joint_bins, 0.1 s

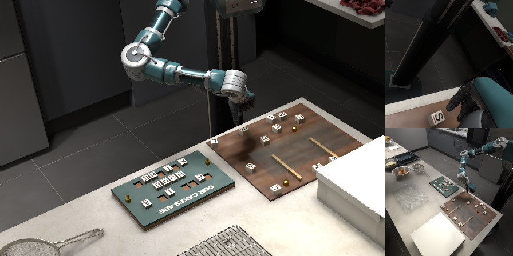R joints 49 47 -73 106 97 -86 -95, 349 -105 95, 1 1 -100, -85 53 0, 25, tips 15 19 124, 15 75 126, 6 43 74, -10 40 66, -22 39 59. Torso joints 888. Base. Camera 1990 -693 1268, -80 21 -57, 30 95 -7

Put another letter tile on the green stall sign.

131 116 123 127 125 119 121 66 128 128 128 128 128 128 128 128 128 128 128 128 128 128 128 128 128 128 128
